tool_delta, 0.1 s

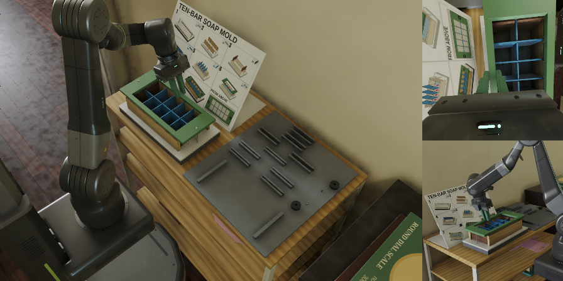R -112 993 1012, 21 95 -22, -72 0 -69, 16. Base. Camera 1824, 0 78 63, 100 0 0

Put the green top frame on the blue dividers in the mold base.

R499500503499500500485
